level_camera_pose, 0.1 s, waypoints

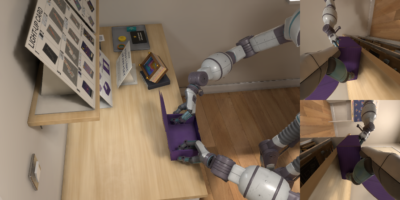R 136 1221 1082, -77 56 -29, 25 -15 -96, 7, tips 23 45 152, 30 72 153, 6 72 153. L 157 1224 853, -80 57 16, -14 8 -99, 9, tips 23 -47 154, 30 -77 153, 6 -75 153. Base. Camera 2063, 1 71 71, 100 -1 0
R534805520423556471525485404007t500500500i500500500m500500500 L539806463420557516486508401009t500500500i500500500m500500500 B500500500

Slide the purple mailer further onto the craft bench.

R533807520423556471525485404000t497506498i500498499m500498498 L540811465420556521485515402000t498489496i500501500
